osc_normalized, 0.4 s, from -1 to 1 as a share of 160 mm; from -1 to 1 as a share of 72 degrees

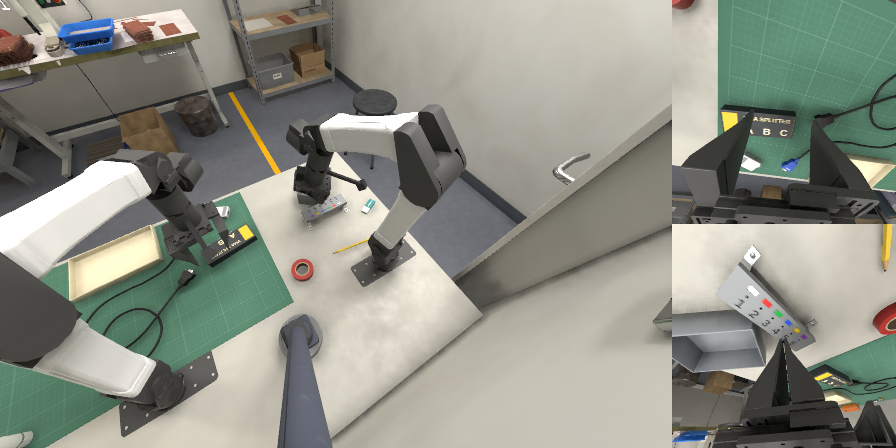R 299 -226 76, 13 25 -96, -88 48 1, 3. L 268 102 111, -5 3 -100, -7 100 3, 75. Camera -100 -36 632, 46 -28 -84, -52 -86 0

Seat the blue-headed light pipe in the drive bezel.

[-0.004, -0.001, -0.037, -0.005, 0.019, 0.002, 0.96, 0.000, 0.000, 0.000, 0.000, 0.000, 0.000, -1.00]
